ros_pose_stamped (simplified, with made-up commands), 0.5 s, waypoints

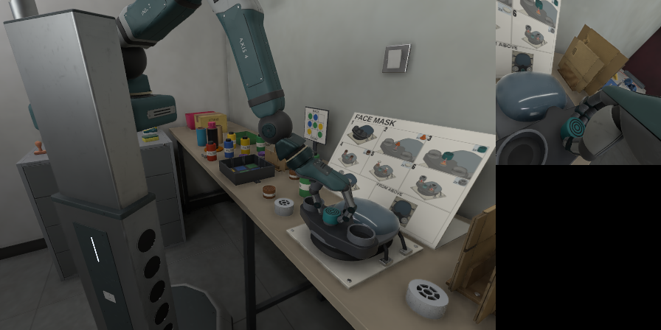R 37 -586 109, 10 -11 -99, -22 -97 8, 30, tips 15 24 123, 23 68 126, 4 69 126. Base. Camera -492 -613 420, 85 38 -36, 40 -92 -3
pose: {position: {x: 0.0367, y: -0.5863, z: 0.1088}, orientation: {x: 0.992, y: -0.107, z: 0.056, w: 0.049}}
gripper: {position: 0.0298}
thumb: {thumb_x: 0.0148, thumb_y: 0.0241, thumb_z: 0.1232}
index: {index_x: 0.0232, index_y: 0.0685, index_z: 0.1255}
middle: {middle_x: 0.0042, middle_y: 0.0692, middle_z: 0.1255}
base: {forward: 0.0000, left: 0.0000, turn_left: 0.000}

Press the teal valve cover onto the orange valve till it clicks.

pose: {position: {x: 0.0368, y: -0.5852, z: 0.1104}, orientation: {x: 0.991, y: -0.104, z: 0.053, w: 0.061}}
gripper: {position: 0.0150}
thumb: {thumb_x: 0.0186, thumb_y: 0.0609, thumb_z: 0.1091}
index: {index_x: 0.0203, index_y: 0.0431, index_z: 0.1161}
middle: {middle_x: 0.0048, middle_y: 0.0536, middle_z: 0.1201}
base: {forward: 0.0005, left: 0.0000, turn_left: 0.000}
